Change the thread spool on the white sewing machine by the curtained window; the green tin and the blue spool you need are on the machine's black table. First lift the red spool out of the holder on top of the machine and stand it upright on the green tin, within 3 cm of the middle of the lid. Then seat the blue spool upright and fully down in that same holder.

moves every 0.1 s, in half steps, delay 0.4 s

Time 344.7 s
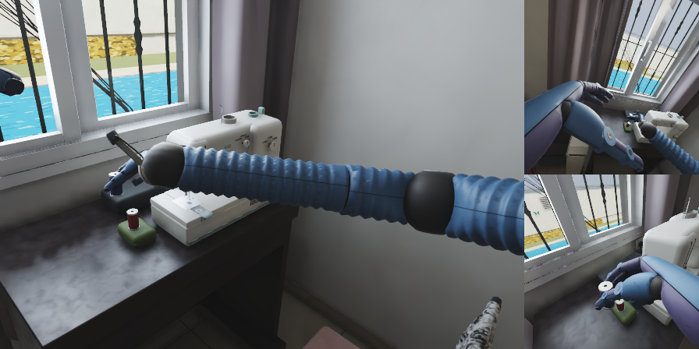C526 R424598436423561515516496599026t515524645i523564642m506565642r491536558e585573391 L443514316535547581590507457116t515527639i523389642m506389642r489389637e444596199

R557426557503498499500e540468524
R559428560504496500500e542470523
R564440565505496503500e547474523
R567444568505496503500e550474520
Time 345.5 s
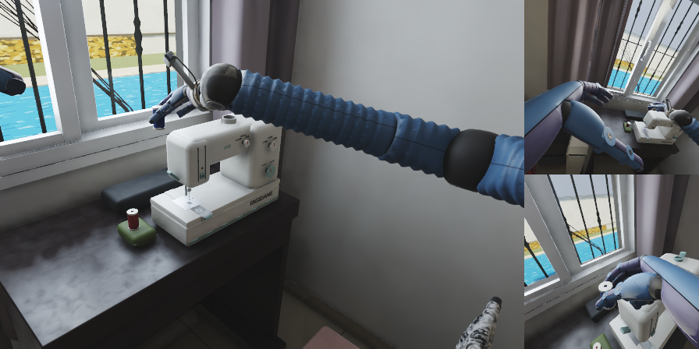C526 R444567458421560516513491599026t514524645i524564643m506565643r491536558e602560402 L444514316535548581590507457116t515527639i523389642m506389642r489388637e444596199

R574488576506496501500e545492509
R573494574506496501500e541494507
R568494569505496503500e535494506
R559496560505496503500e530494503
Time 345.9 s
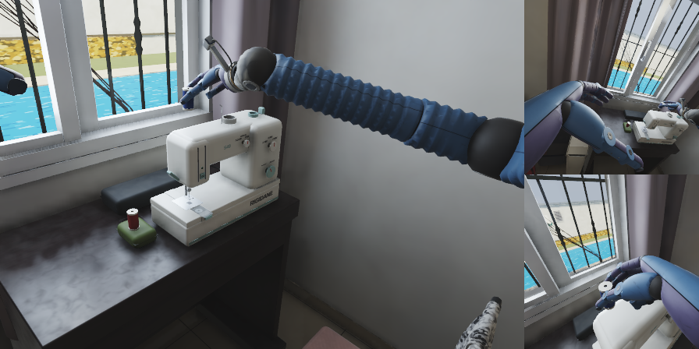C526 R461559476420559515509487599026t514524645i524564643m506565643r491536558e618555407 L444514316535548581590507457116t515527639i523389642m506389642r489389637e444596199

R545496544504498500500t501507500i499495498
R531494528503498499500
R516496512
R505496503502500501500
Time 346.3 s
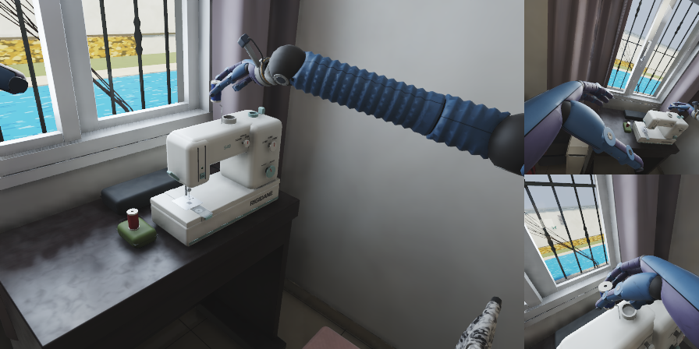C526 R474559490419557515506484598026t514524645i524564643m506565643r491536558e626553408 L444514317535548581590507457116t515527639i523389642m506389642r489389637e444596199

hold
hold
hold
R502494496
